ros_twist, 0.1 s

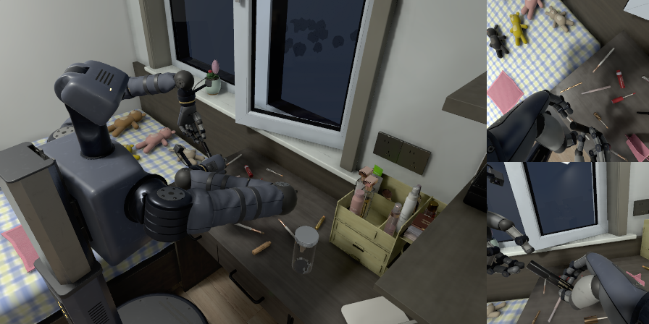R 467 28 167, 55 57 -61, 83 -48 30, 12, tips 15 32 124, 24 58 125, 6 59 125, -10 43 56, -22 42 51. L 486 106 240, -14 -69 -71, -12 -70 70, 33, tips 14 -23 124, 24 -71 125, 6 -71 125, -10 -40 66, -21 -39 59. Base. Camera -239 -703 880, 63 52 -57, 64 -77 0

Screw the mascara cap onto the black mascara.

right_twist: {linear: {x: 0.000, y: 0.000, z: 0.000}, angular: {x: 0.00, y: 0.00, z: 0.00}}
right_gripper: {position: 0.000}
right_thumb: {thumb_x: 0.000, thumb_y: 0.000, thumb_z: 0.000}
right_index: {index_x: 0.000, index_y: 0.000, index_z: 0.000}
right_middle: {middle_x: 0.000, middle_y: 0.000, middle_z: 0.000}
right_ring: {ring_x: 0.000, ring_y: 0.000, ring_z: 0.000}
right_little: {little_x: 0.000, little_y: 0.000, little_z: 0.000}
left_twist: {linear: {x: -0.010, y: -0.021, z: -0.021}, angular: {x: 0.00, y: 0.00, z: 0.00}}
left_gripper: {position: 0.033}
left_thumb: {thumb_x: 0.000, thumb_y: 0.000, thumb_z: 0.000}
left_index: {index_x: 0.000, index_y: 0.000, index_z: 0.000}
left_middle: {middle_x: 0.000, middle_y: 0.000, middle_z: 0.000}
left_ring: {ring_x: 0.000, ring_y: 0.000, ring_z: 0.000}
left_little: {little_x: 0.000, little_y: 0.000, little_z: 0.000}
cmd_vel: {linear: {x: 0.000, y: 0.000}, angular: {z: 0.00}}
